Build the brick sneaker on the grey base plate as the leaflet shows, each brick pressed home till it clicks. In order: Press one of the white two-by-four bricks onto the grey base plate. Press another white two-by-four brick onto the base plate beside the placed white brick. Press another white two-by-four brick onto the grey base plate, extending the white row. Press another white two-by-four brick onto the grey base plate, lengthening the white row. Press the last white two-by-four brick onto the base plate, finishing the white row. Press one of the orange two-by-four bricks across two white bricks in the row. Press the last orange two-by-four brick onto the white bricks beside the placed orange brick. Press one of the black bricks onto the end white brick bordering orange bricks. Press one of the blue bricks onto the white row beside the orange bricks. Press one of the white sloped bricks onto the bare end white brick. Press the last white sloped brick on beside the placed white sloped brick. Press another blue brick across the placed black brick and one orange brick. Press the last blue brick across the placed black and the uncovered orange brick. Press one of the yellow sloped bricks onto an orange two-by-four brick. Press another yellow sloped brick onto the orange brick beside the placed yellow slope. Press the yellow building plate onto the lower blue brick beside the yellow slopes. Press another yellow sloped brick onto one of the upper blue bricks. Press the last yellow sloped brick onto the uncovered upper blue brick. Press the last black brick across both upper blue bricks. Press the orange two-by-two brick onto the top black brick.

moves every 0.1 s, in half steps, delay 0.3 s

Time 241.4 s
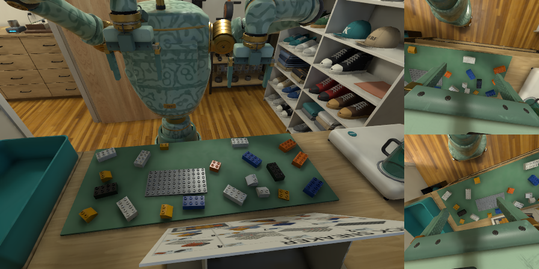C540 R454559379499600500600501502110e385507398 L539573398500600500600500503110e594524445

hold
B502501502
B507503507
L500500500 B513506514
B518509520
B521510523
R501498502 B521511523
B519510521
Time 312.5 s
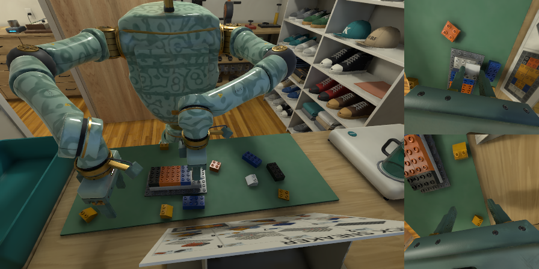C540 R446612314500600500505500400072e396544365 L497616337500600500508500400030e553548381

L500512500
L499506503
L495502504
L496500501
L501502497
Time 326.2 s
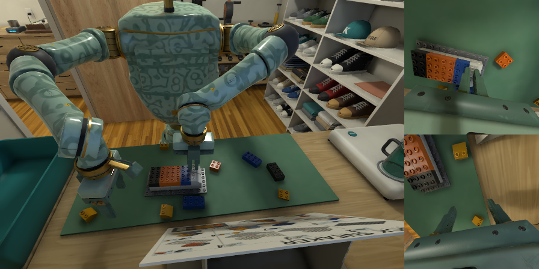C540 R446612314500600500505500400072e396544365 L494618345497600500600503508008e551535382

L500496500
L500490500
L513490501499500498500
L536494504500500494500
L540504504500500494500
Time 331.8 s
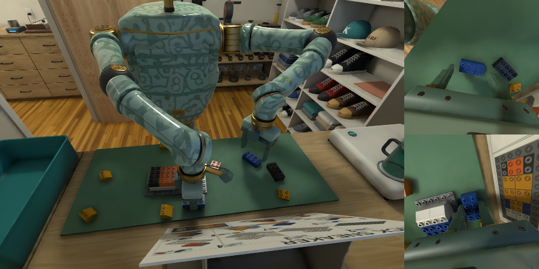C540 R494625322500600500504500400031e443557371 L547621364500600500568500427077e596543413

R413468552502498499500
R411488552502496499500
R427500544
R455504529
R478504515
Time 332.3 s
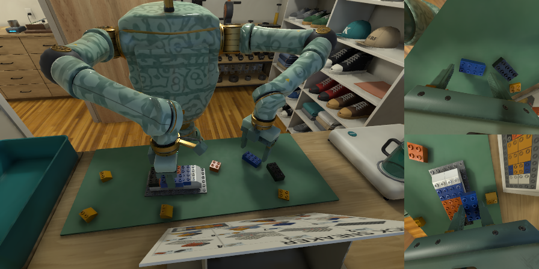C540 R477613332501600499506499400031e416544364 L547621364500600500568500427077e596543413

R491502505e492506501
Re497510499
hold
hold
R500504500 L500506500
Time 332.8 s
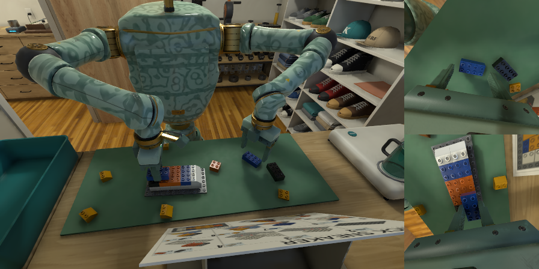C540 R468613337500600500507500400031e403543364 L547621364500600500568500427077e596542413

R498512501 L499518498500498500500
R496516501 L499526498
R496514501 L500530500
R501506502 L500524500
R504502499 L500516500
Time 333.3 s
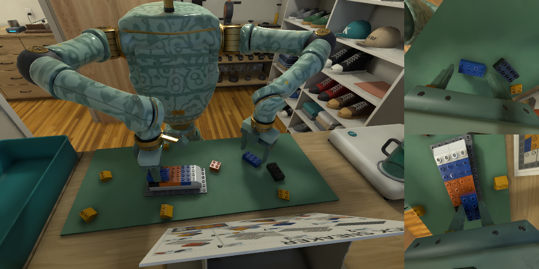C540 R468615337500600500507500400031e403544364 L547624364500600500569500427077e595544412

R503502501 L500508500
R500504504
R500516504500500500500
R499528503
R499530503503500501500
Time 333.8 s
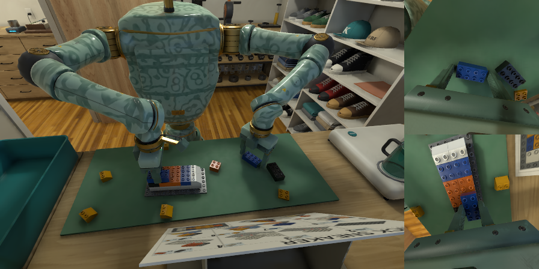C540 R468616337500600500507500400031e403545364 L547629363500600500569500427077e595546411

R498524501 L499500498
R499512503
R499502503
R499500503
hold
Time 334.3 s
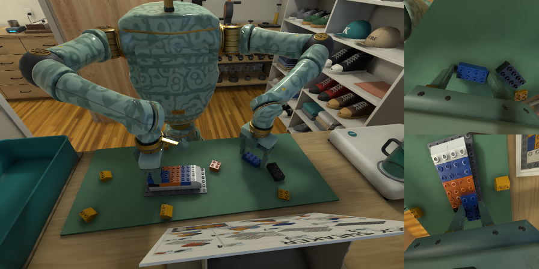C540 R468617337500600500507500400031e403546364 L547628364500600500569500428077e595546411

hold
hold
R501500502501500502514 L500500500500500500460
L500500500500500500460
L501498502500500500460
L501498502500500500490
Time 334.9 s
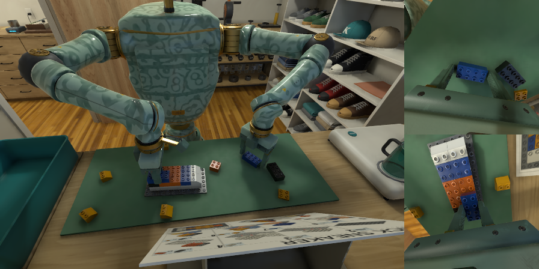C540 R468617337500600500507500400031e403546364 L547628363500600500569500428077e595546411

R498496501 L498498501500500500490
R497486499 L489490498500498500490
R492472496500502500500 L477480496499492498500
R474454488500510500500 L452462490499484498500e471470468
R450444476500518500500 L426446485500476500500e453456453
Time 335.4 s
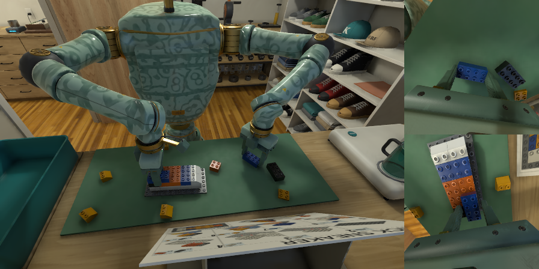C540 R468617337500600500507500400045e403546364 L547628363500600500569500428062e595546411

R423456460500528500500 L412438481500472500500
R405480452500534500500 L409440480500472500500
R400498450500538500500 L408446481500470500500
R400502448500538500500 L405450480500468500500
R403518451500536500500 L400466477500468500500
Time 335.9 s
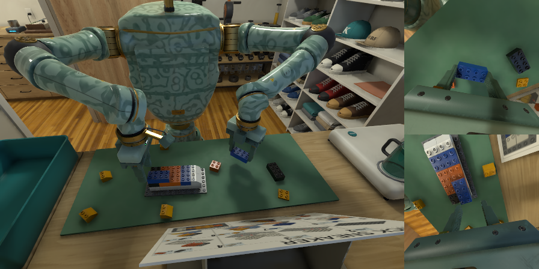C540 R458606331500600500494500400045e396539366 L532617360500600500580499440062e586538402

R406536454500534500500 L395484477500468500500
R414554457498534501500 L393496476500466500500
R423560460498530501500 L393498476499464503500
R445550473498520501500 L393500476499466503500
R468532484499512503500 L393502476498466501500
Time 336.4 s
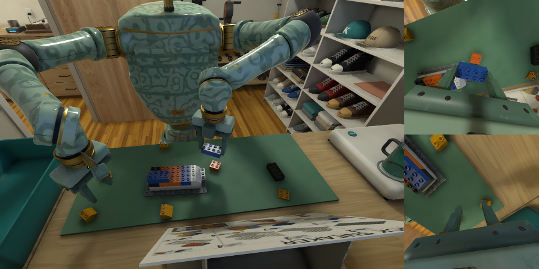C540 R432610317501600501461501408045e384543369 L506607353501600500594499465062e564528389

R487514494 L398506478498468501500
L409510480498470501500
L437516485498480501500
L465518492498488501500
L488512496
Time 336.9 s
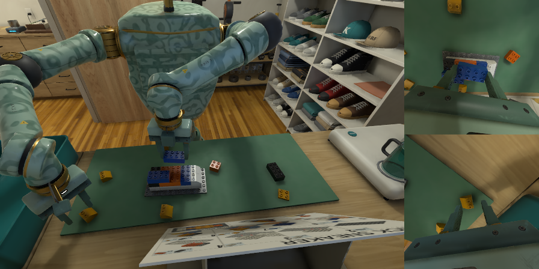C540 R420621310500600500446500416045e382549369 L477607346501600501600499497062e536529381

hold
hold
hold
hold
hold
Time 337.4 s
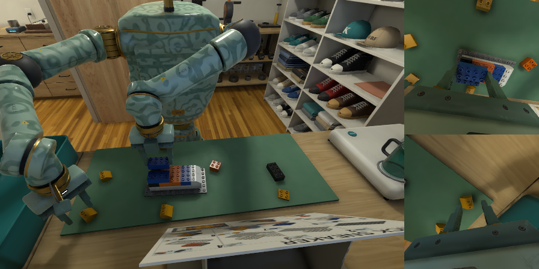C540 R420621310499600500446500416045e381549369 L468610344500600500600500508062e526532380

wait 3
L501508502501500502500
L500516504
L499520503
L500518500
L500516500498500501500
L500514500
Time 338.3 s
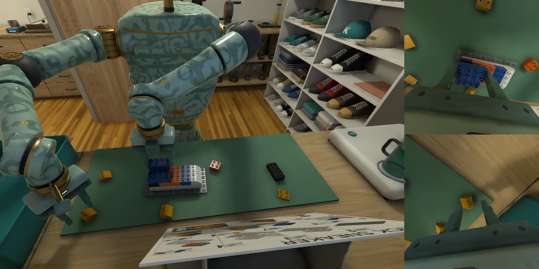C540 R420621310500600500446500416045e381549369 L468613344500600500600500508062e527534380

hold
L499502496
L501502497e496496501
L503504501
L503516503
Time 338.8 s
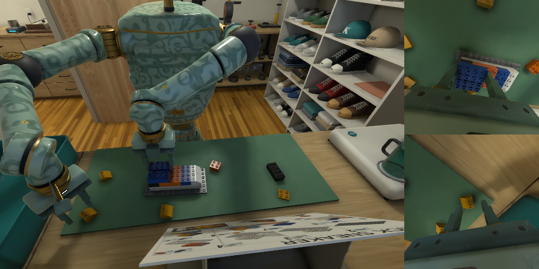C540 R420621311500600500446500416045e381549369 L468616344499600499600501508062e526536379

L503528501
L501530502
L501522502
L501512502
L501502502
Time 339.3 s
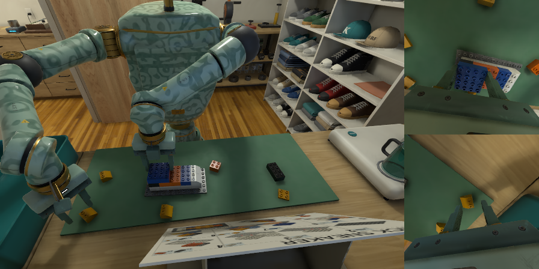C540 R420620311500600500446499416045e382549369 L468617343499600499600501508062e526536379

L501500502
hold
hold
hold
L501500502502500499510
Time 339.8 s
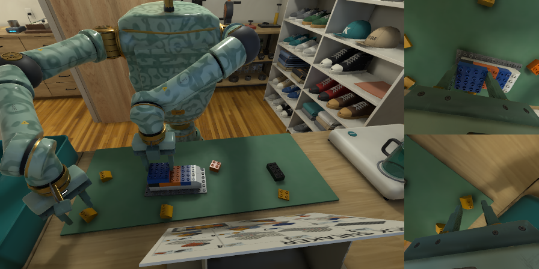C540 R420621310500600500446500416045e382549369 L468617343499600499600501508062e526536379

L501500502502500499509
hold
L501498502
L501496502
L501488502
L501478502
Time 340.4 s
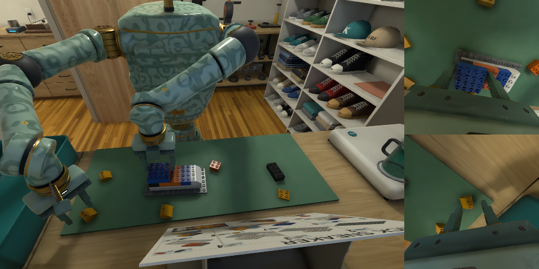C540 R420621310500600500446500416045e381549369 L468617343499600500600501508071e526536379

L500466511
L499460526
L499470556
L497488584
L497504601501500497500
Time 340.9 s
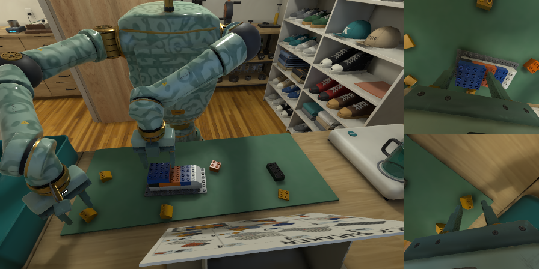C540 R420621310500600500446500416045e381549369 L468613344499600500600501508071e527533380

L495516608e492462514
L498536603e482478509
L498554592e479500501
L498552565e482514496
L499536539
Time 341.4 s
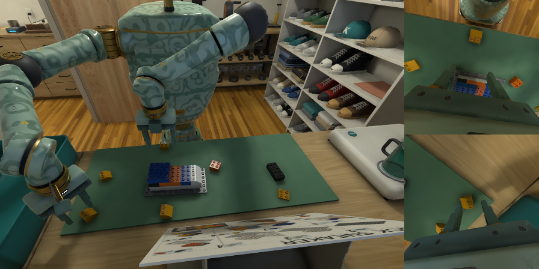C540 R420621310500600500446500416045e381549369 L466610365500600499600500508071e529523383

L500516517
L500504506
hold
hold
hold
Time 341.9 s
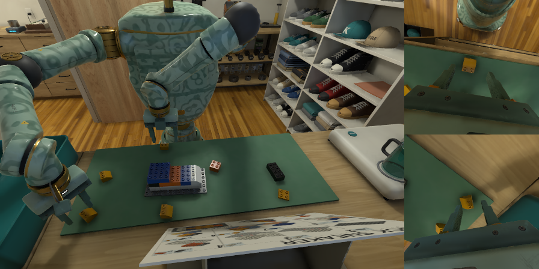C540 R420621310500600500446500416045e381549369 L465621380500600500600500508071e524524383

hold
L496502501500500500474
L492506501
L492510501
L492514501
L496520501
L498524501
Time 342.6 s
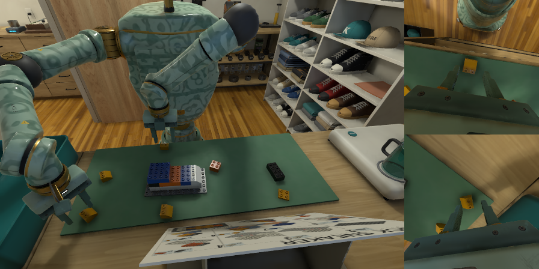C540 R420621310500600500446500416045e381549369 L465622380500600500600500508045e523525382

L500520500
L501514502
hold
hold
hold
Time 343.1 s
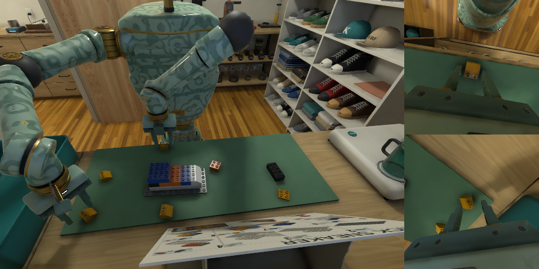C540 R420621310500600500446500416045e381549369 L463627380500600500600500508045e521528382

L500500500500500500460
L500500500500500500460
L501500502500500500469
hold
L500498500
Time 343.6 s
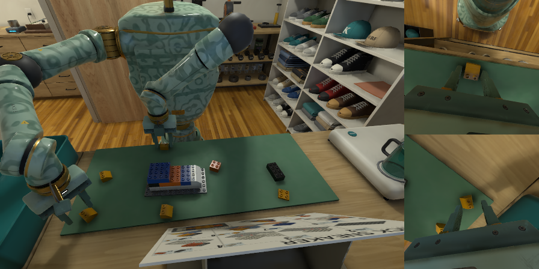C540 R420621310500600500446500416045e381549369 L464628380500600500600500507031e521529381

L501496497500504500500
L505488490500514500500
L508476482500524500500
L510466475500532500500
L513460472500536500500
L512458470500536500500
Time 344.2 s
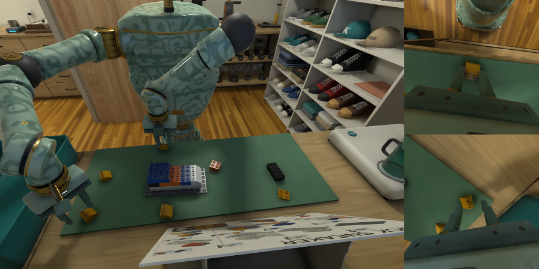C540 R420621310500600500446500416045e381549369 L464626379500600500600500501030e522529381

L512456470500538500500
L513456472500538500500
L512458470500538500500
L512464470500538500500
L513474472500536500500
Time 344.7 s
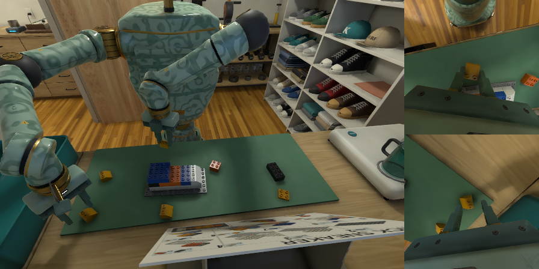C540 R420621310500600500446500416045e381549369 L468615371500600500595500467030e531528381

L513484472500536500500
L512492470500538500500
L512498470498538501500
L512500470498538501500
L513500472500538500500
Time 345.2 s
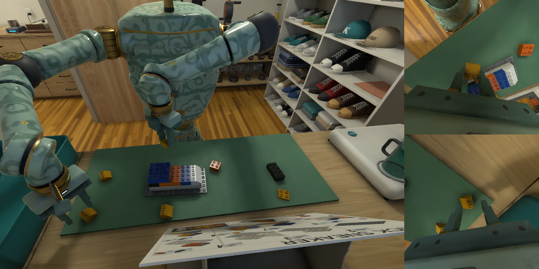C540 R420621310500600500446500416045e381549369 L472608363500600501578500437030e537529381

L512498470500536500500
L512498470498536501500
L513500472498538501500
L513500472500538500500
L512500470500538500500
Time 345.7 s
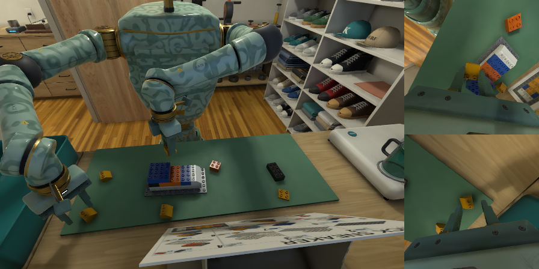C540 R420621310500600500446500416045e381549369 L475608355500600501551500414030e540534380

L510500471500536500500
L511502472498534501500
L509504479498528501500
L507508489500518500500
L502508495500508500500
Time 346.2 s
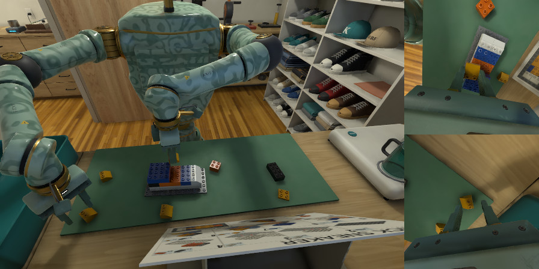C540 R420621310500600500446500416045e381549369 L479609347500600501519501402030e542540379

hold
hold
hold
hold
R501504504499500498475 L501508502497500499500
R505508507499502498500 L501516502497500497500
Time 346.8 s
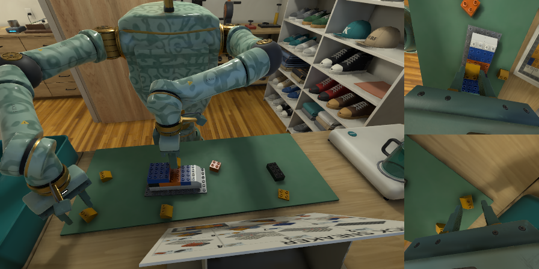C540 R420621310500600500446500416045e381549369 L480610344500600500508500400030e542543379

R503514508 L498522501
R502516506 L498522501
R501514504 L500520500498500501500
R501508502 L500514500
L499506503
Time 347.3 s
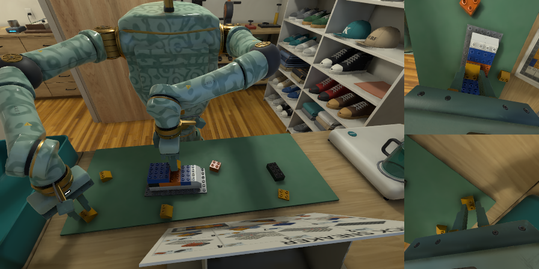C540 R420623311500600500445500416020e381550369 L480614344501600499508499400030e542545379

L497502503
R500500500
L499504498
L499510498
L500518500
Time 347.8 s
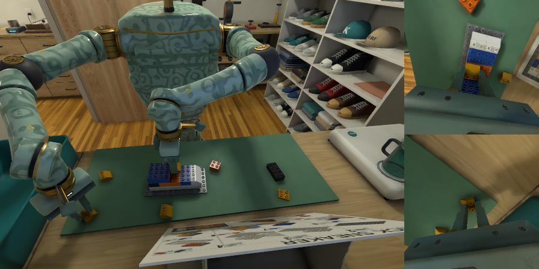C540 R421625312500600500446500416020e381552369 L480616344501600498508498400030e542547379

L500518500
hold
L501506502
L501502502
L501500502
hold
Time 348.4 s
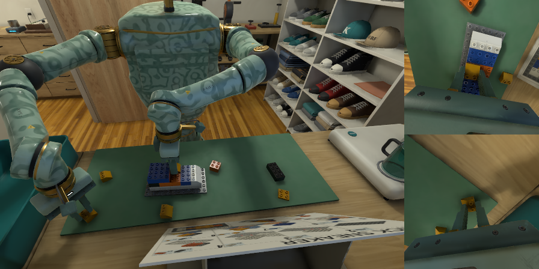C540 R421625312500600500445500416020e381552369 L480617344501600498508498400030e541548379

hold
hold
R501498502500500500481 L500500500500500500514
hold
hold
R500500500
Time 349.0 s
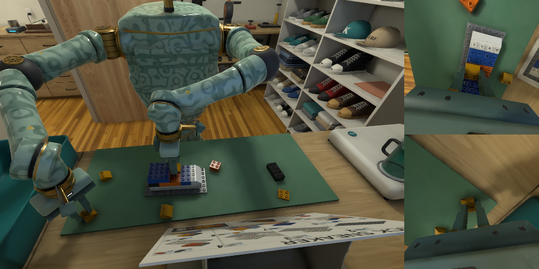C540 R421625312500600500445500416020e381552369 L480617344501600498508498400033e541547379

R505494502500502500500 L501492502
R513484506500506500500 L501480502
R531464514500514500500 L506468500
R556444524500524500500 L515460499500502500500
R576430532500532500500 L538466494500506500500
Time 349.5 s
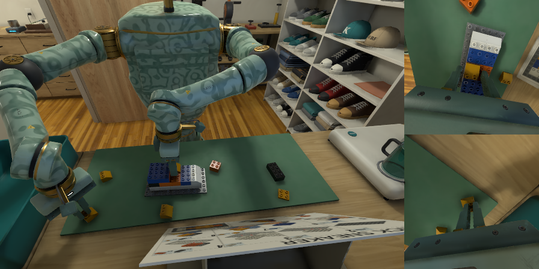C540 R421624312500600500444500417009e381552369 L480616344501600498508498400044e541547379

R583428535502536499500 L570482487502510499500
R586438536502538499500 L595494480502512499500
R588456536502540499500 L606500480501514502500
R589474538502540499500 L609500479501514502500e578504526
R589490538500540500500 L609500479500514500500
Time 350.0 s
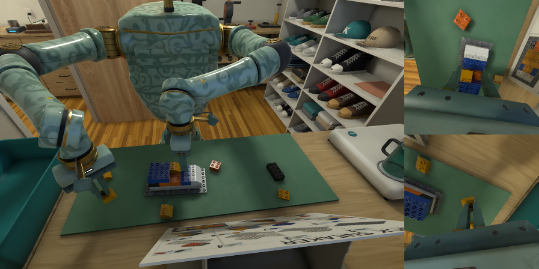C540 R438609319500600500425500434009e385544368 L491609342501600499503499400044e549543380

R589496538500540500500 L609498477500514500500
R589500538502540499500 L609500479500514500500
R586502536502540499500 L611504478500514500500
R582506536500538500500 L608514479501514497500
R566512529500530500500 L605524478499514498500
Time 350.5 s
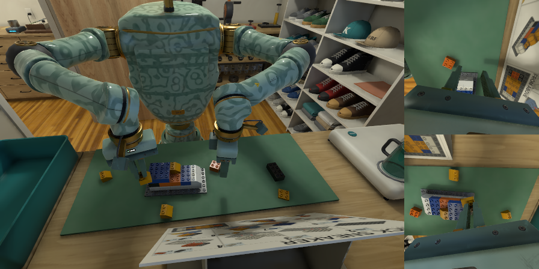C540 R461604329500600500406500466009e397542365 L520609337500600499489499401044e569545388

R541518519500518500500 L602534477500514500500
R521516509499510498500 L600536478500512500500
L597536479499512498500
L579528483499510498500
L550518490500508500500
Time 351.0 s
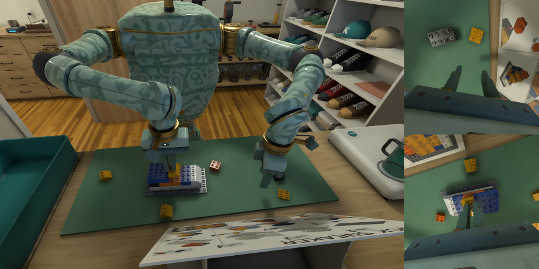C540 R478607337499600500400499492009e411545364 L549615332500600500476500403044e580552396

L524506495
hold
L500498500
hold
hold
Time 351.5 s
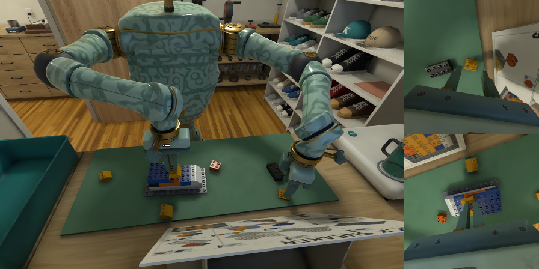C540 R479608337500600500400500493009e412546364 L565621329500600501470501405044e583557398

hold
hold
L498498501
hold
L498498501
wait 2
R498506501498500501500 L501508504500500500491
R496514501 L504518505
R497520503498502501500 L504528505
R497520503 L503532501
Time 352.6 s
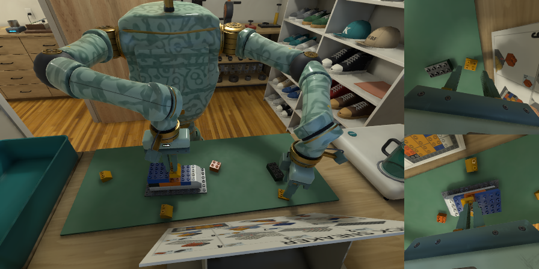C540 R479608337500600500400500493009e412546364 L564621329500600500470500405044e583557398

R499516503 L501526502
R498512501 L500516500
R499506503 Le500496500
R498502505 L498502501
R497502503
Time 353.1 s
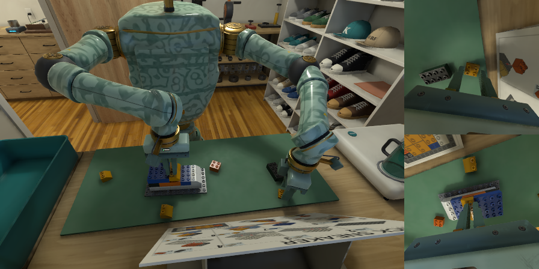C540 R478612337500600499400500494009e411548363 L565628329500600501470501405035e583560398

R497502499
R497504499501500502500 L501498502
R500508500
hold
hold
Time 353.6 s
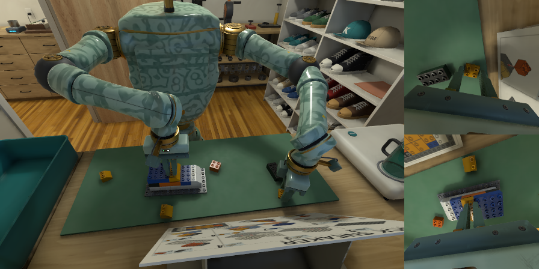C540 R478613337500600499400500493009e411549363 L565629329500600500470500405035e582560398

R498504501
R498500501
hold
hold
R498498501500500500510
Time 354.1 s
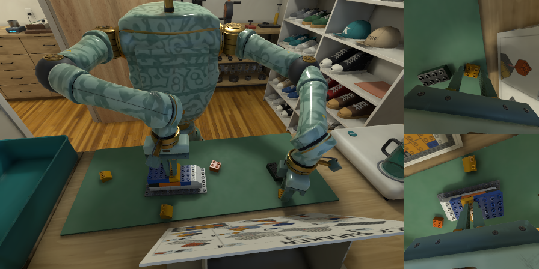C540 R478613337500600499400499493009e411549363 L565629330500600501470500405035e582560398

R498498501500500500507
R501498502
hold
R501496502
R500490500
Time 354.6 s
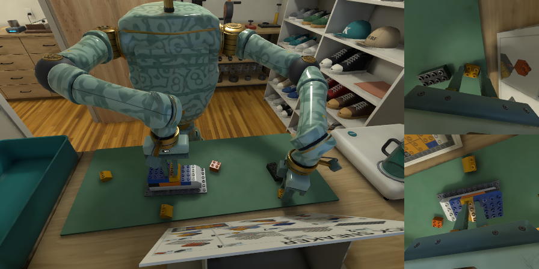C540 R477613337500600499400500493016e411549363 L565629329500600501470501405035e583560398

R513488501
R536492504502500499500
R540502504
R522514502
R504520500
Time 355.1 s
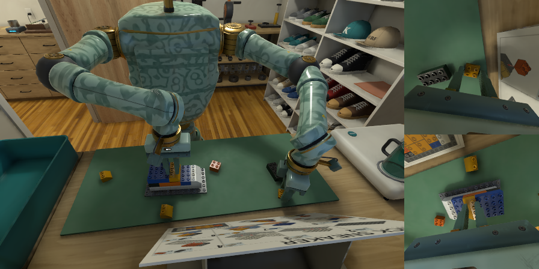C540 R480611337500600499400499493016e412548363 L565629329500600500470500405035e582560398

R498522501
R498520501
hold
R498508501
R498492501
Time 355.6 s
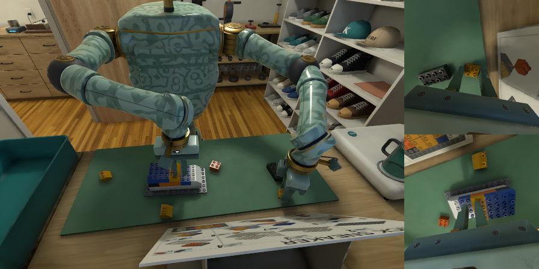C540 R484614338500600499400500493016e417550364 L565628330500600500470500405035e582560398

R498486501
R501486502
hold
hold
hold
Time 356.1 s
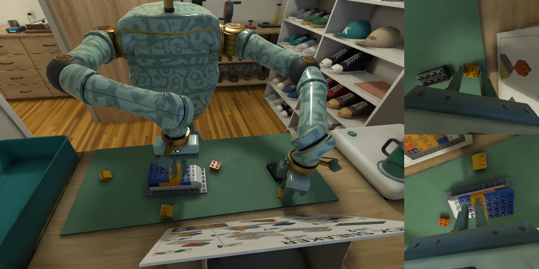C540 R484613338499600500400499493016e417549364 L565629329500600501470501405035e583560398

R498500501500500500529 L500498500498500501465
hold
hold
hold
R496494501 L499496503
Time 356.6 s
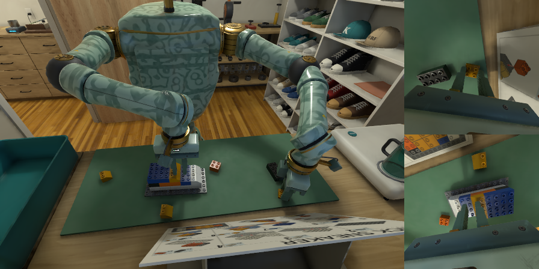C540 R484613338500600500400500493034e417549364 L565629329500600500470500405024e583560398

R488488502500498500500 L497488503
R468482506500492500500 L484474504500498500500
R439482508500486500500 L462458508500494500500
R414486510500482500500 L437450513502492499500
R402494513500478500500 L417448518502488499500
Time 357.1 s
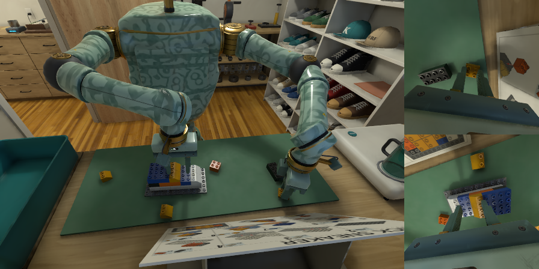C540 R482611338500600500400500492045e416548364 L565627330500600500470500405024e583559399

R399498514500478500500 L404454518502486499500
R397498515500478500500 L399462520500486500500
R397502515500478500500 L395474522500486500500
R399508514501476502500 L394486520500484500500
R400518513501478502500 L392496521501484502500e450482469
